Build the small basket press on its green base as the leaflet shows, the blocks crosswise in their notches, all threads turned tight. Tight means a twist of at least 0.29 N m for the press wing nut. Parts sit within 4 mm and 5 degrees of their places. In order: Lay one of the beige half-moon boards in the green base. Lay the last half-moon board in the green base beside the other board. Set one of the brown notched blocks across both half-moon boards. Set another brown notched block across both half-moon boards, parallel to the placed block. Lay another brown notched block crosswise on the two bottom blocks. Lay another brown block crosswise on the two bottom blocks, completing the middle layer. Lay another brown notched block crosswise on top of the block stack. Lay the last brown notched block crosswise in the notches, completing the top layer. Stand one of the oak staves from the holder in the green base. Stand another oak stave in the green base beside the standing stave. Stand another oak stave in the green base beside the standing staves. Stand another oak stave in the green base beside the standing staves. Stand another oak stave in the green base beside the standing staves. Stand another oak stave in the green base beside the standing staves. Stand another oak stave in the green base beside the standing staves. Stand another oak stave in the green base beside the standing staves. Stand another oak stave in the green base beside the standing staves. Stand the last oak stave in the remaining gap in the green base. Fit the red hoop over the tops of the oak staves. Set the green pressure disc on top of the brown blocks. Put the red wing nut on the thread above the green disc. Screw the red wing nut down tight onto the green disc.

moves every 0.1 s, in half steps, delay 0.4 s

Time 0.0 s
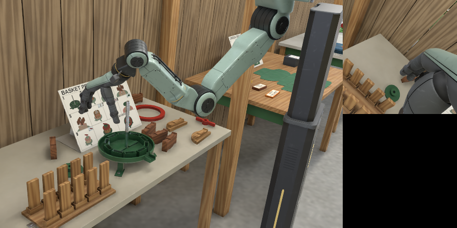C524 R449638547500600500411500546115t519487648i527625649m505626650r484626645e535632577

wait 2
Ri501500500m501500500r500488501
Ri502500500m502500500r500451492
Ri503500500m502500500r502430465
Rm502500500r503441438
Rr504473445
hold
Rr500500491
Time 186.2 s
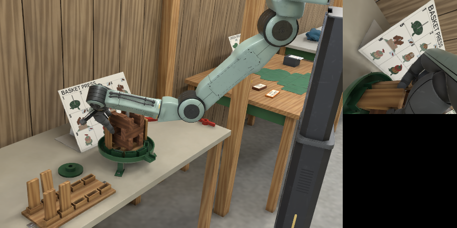C524 R447685616544585530444499583025t520525648i520585650m508554576r486551567e528638577

R500468497500498500500
R499462492499494502500
R494470474496482505500i500501500m500499503r500499503
R488486453492468506500m500500507r500498507
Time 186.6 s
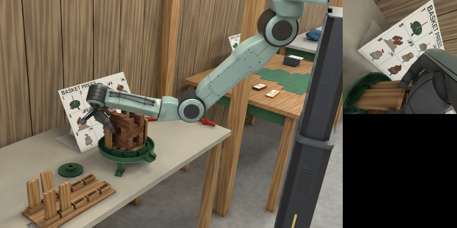C524 R447684616544585530444499583026t520524648i520586650m508554576r486551567e528638577

R484498436491458508500i500501500m500500507r500497508
R482502426488454511500m500500507r500498508
R482504423487454509500m499499506
R481506421485454508500i500501500m499499505r500500504
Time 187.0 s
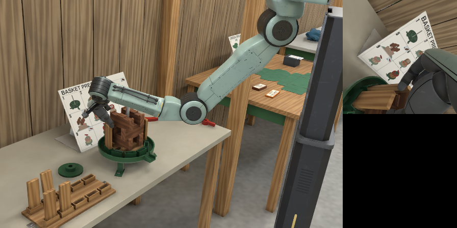C524 R446677612538587533435500576026t520524648i520586650m508553578r487551569e530640577

R480508419485454508500m500500503
R480508416483454507500
R478510415483452504500
R480510416482452503500m500500501
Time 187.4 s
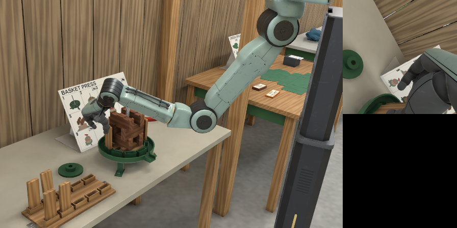C524 R441678596520592535413500549026t520524648i520587650m508552587r487548578e539646573

R481510418482454503500
R480512419480454501500
R481514421480452499500
R480512422481452497500
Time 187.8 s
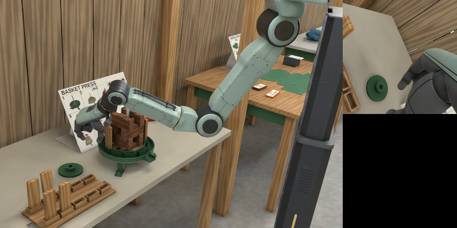C524 R435680577505596529401501515027t520524648i520588650m508552589r487548580e544649572

R480512425483454496500
R482514426481454494500
R481514428482452493500
R481516431484452491500
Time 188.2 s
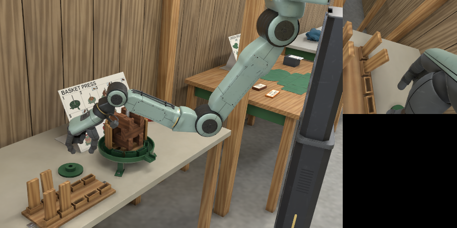C524 R431682558497599517402501479027t520524648i520588650m508552590r487548580e544649572

R482514435485456490500
R484512442487460491500
R486510449488464492500
R490508460491472492500
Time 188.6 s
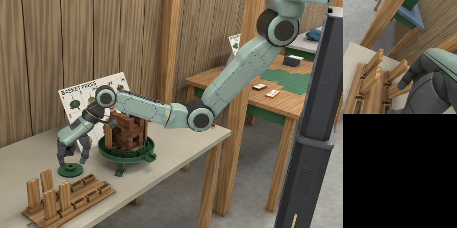C524 R427686541498600504416501445027t520524648i520588650m508552590r487548580e536644571

R494506474494482495500
R499502489
hold
hold
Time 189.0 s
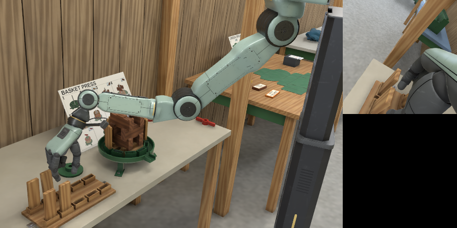C524 R424688529505600497436501423027t520524648i520588650m508552590r487548580e523633569

hold
hold
R498516499
R497532497498500499500
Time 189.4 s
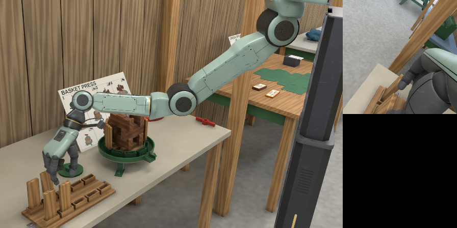C524 R423689526507600495440500420027t520524648i520588650m508552590r487548580e518628568

R498534499
R499528502
R500516500
R500504500
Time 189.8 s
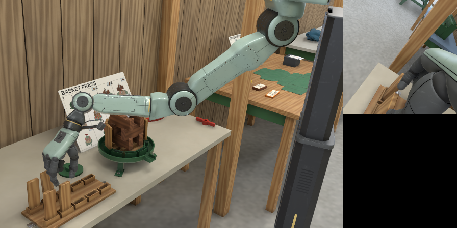C524 R423691526507600495440500420027t520524648i520588650m508552590r487548580e518628568

hold
hold
hold
Rt500501500i500499500
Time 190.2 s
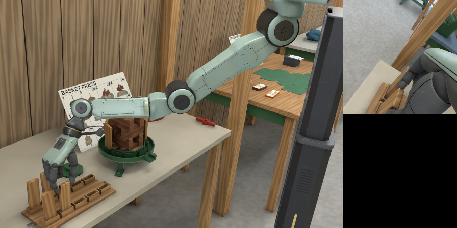C524 R423696526508600494440500420027t520524648i520588650m508552590r487548580e517626568

Rt500504500i500496500
hold
Rt500504500i500496500
Rt499503500i500496500
Rt500501500i500498500
Rt500505499i500494499m500500498r500500498
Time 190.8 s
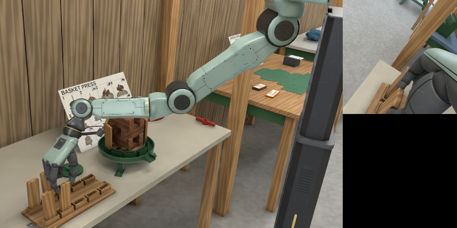C524 R423696526507600494440500420024t520526648i520586650m508552590r487548580e517626568

Rt501511498i501490498m500499496r500500496
Rt501512497i501489497
Rt501513497i502487497m500500496r500500496
Rm500500496r500500497
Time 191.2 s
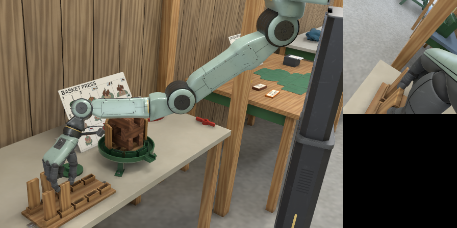C524 R423696526507600494440500420022t520528649i520584650m508552590r487548580e517626568

Rm500500496r500500497
Rm500500496r500501497
hold
R500498500m500500496r500501497
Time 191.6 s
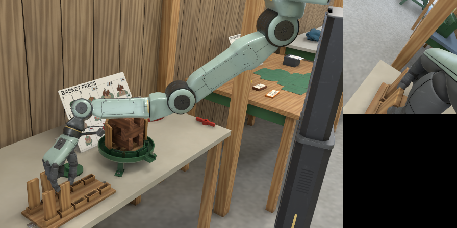C524 R423696526507600494440500420019t520529648i520583650m508552584r487548574e517626568

R500488500
R500478500m500501497r500501497
R500466500
R502456501
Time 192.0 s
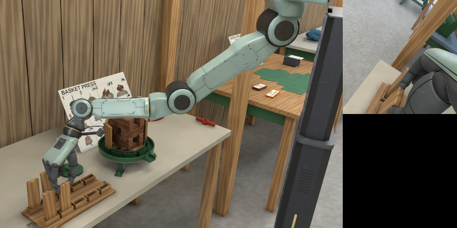C524 R423696526507600494440500420019t520529648i520583650m508552580r487549571e517626568

R506454508500506500500t501512498m500501499r500502499
R515460516500512500500
R528472529500522500500
R535480539498528499500
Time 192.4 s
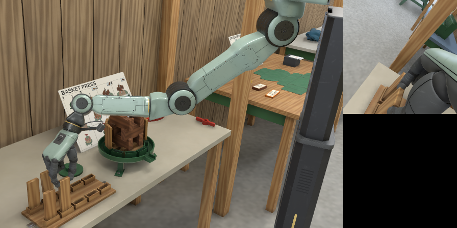C524 R423690526507600494440500420020t520529648i520583650m508553576r487550568e518627568

R540486542500530497500
R543484548501536498500
R546484553501540498500
R551482560501544498500
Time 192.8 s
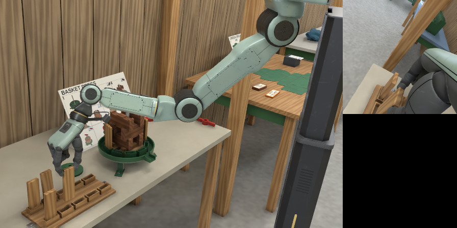C524 R427683530506600493431499428020t520529648i520583650m508554576r487552567e525634570

R557480565501548498500
R563480571501550498500
R562482572501550498500
R560482571500552497500
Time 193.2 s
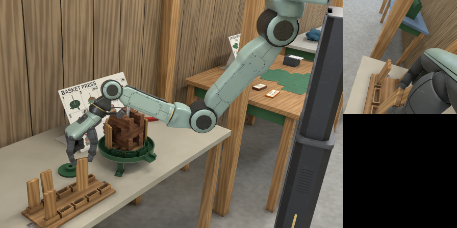C524 R437679541504600492413499451020t520529648i520583650m508554576r487552567e539646573

R562482569500552497500
R562484569501552498500
R560484571503552497500
R562486569503550497500
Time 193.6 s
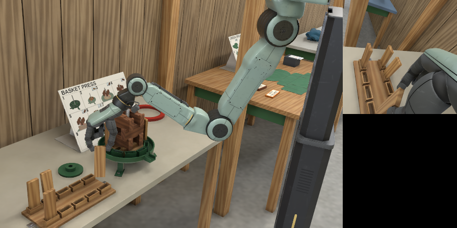C524 R451674557500600490401499487020t520529648i520583650m508554576r487552567e555654576

R560488568501550498500
R560488568501552498500
R557490568503552497500
R555494568503552497500
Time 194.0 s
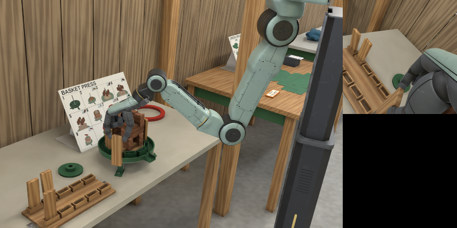C524 R464670572497599490404499527020t520529648i520583650m508554576r487552567e568659577

R550496567501552498500
R545500570501552498500
R539504574503552497500
R532508576501552496500
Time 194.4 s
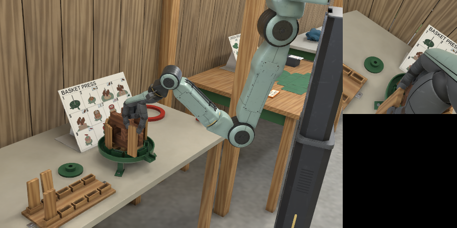C524 R477667587493599492421500562020t520529648i520583650m508554576r487552567e577661578

R521514579500552497500
R510522583501552498500
R501528588503552497500
R492530583503546497500
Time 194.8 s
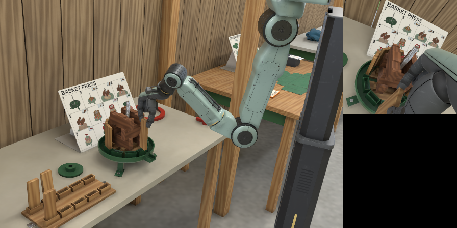C524 R487667603491599495451500587020t520529648i520583650m508554576r487552567e581661579

R488526566503534500500
R490518542503522500500
R496508517
hold
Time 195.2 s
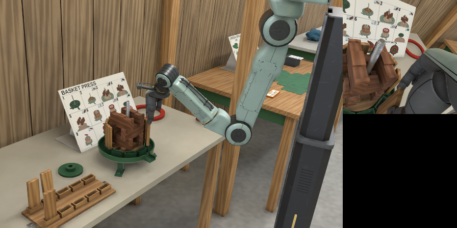C524 R489672621491600498488501599020t520529648i520583650m508554576r487552567e576661581

hold
hold
R500502503
R500506503
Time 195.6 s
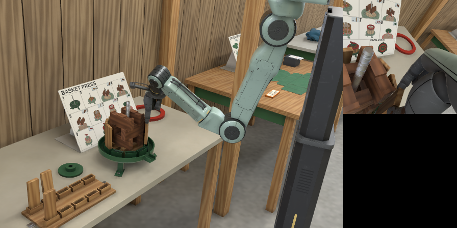C524 R488675629491600500502500600020t520529648i520583650m508554576r487552567e571660583

R502512501
R503518500
R501520498
R500522500501498498500
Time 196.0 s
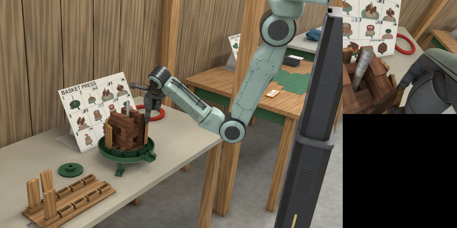C524 R488676629491600500502500600020t520529648i520583650m508554576r487552567e571660583

R500522500
R500520500500500500500
R500514500
R500510500
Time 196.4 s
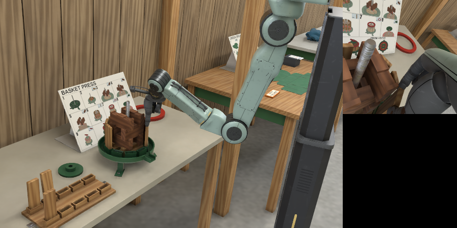C524 R488680629491600500502500600020t520529648i520583650m508554576r487552567e573660583

hold
R500502500
hold
hold
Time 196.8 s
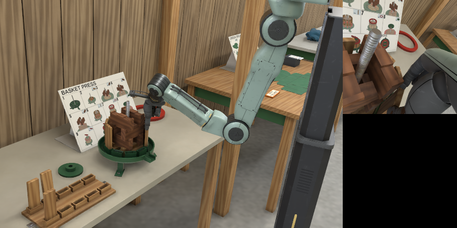C524 R488684629491600501501499600020t520529648i520583650m508554576r487552567e575660583

Rt501510498i501491498
Rt500503500i500497500
Rt500499500i500501500
hold
Rt500499500i500501500
Ri500501500
Rt500498500i500503500
hold
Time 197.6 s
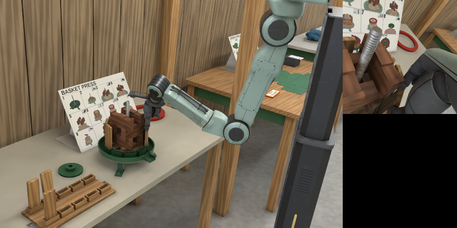C524 R488684629491600501501499600022t520528649i520584650m508554576r487552567e575660582

Ri500503500
Ri500503500
Ri500503500
hold
R499498502
R499488502
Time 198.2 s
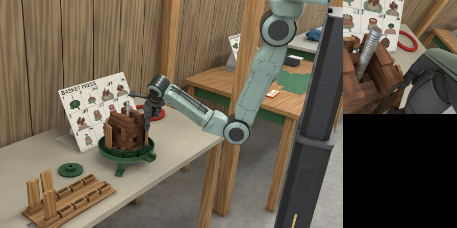C524 R488684629491600501501499600026t519525649i520585650m508554576r487552567e575660582

R500476500
R505464497498496499500
R510458488500490497500i500499500
R523462467501474496500m500499506r500498505
R530474447502460491500m500498508r500499506
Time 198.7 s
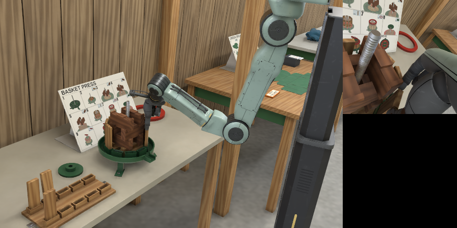C524 R488682629491600501501499600027t519525649i520588650m508554576r487552567e575660583

R520486438502452489500m500499510r500499506
R500494439502448489500m500500507r500499506
R481502439502448489500i500501500m500501505r500498505
R466506439504448490500r500498505
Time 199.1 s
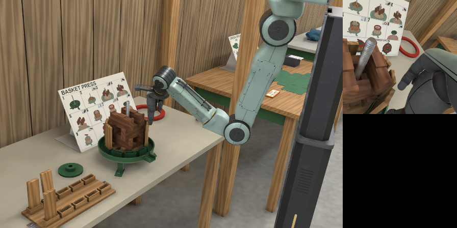C524 R492674624494600500487499599026t519525649i520587650m508553579r487551570e576660582

R456508438505448491500m500500502
R451510437504450493500
R443512438505450494500
R436512437507448495500
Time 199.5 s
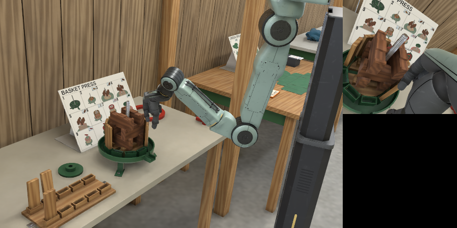C524 R491673610502600502450499587026t519525649i520588650m508552588r487549577e581661580

R430512434507448495500
R424512435508448497500
R421512435508448497500
R420512434508448499500
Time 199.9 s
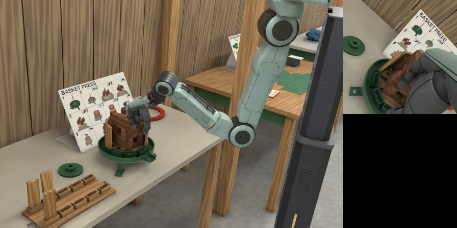C524 R479675596507599510420499560026t519525649i520588650m508552589r487548580e578661578

R416512432507448501500
R414512431507448501500
R413512433509448502500
R413514433510448504500
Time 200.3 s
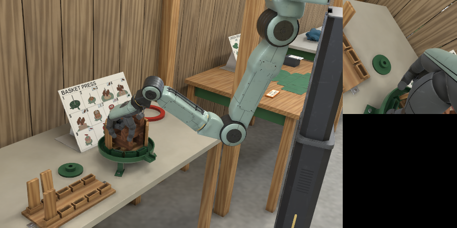C524 R463678582505598520403500524026t519525649i520588650m508552589r487548580e568659576

R411516431509448505500
R410516433508448507500
R413516435506448508500
R416518435506448508500
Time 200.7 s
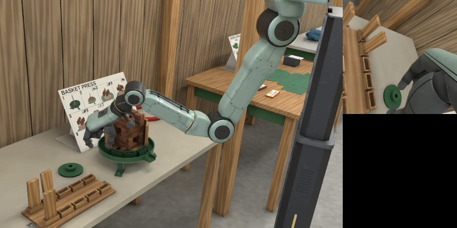C524 R443681568497596528401501485026t519525649i520588650m508552589r487548580e556655573

R422520438506452508500
R429520441503454508500
R443516453502462507500
R457512468502470507500
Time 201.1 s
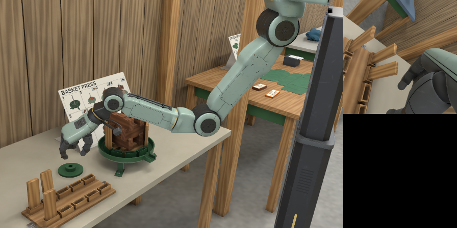C524 R423684553482593531415501447026t519525649i520588650m508552589r487548580e542647570

R476506482499482504500
R491502495
hold
hold
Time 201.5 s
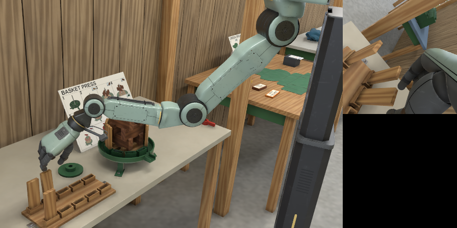C524 R408688541469591527436501423026t519525649i520588650m508552589r487548580e528637567

R485506508494500492500
R473512516486500483500
R477516514489500485500
R491524508494500492500
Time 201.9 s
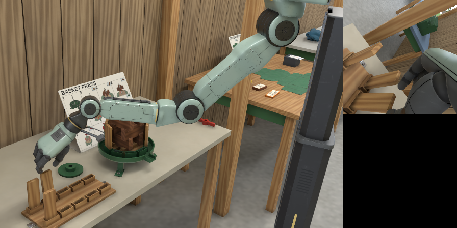C524 R406689539466591525440500420026t519525649i520588650m508552589r487548580e525634567

R500526500
R504522498
R504514498
hold
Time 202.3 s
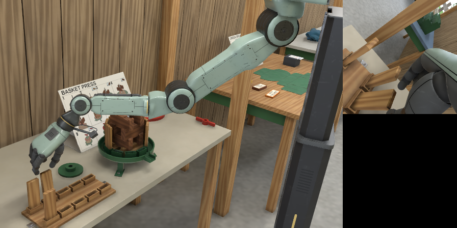C524 R403692542475595519440500420026t519525649i520588650m508552589r487548580e517626569

hold
hold
hold
hold
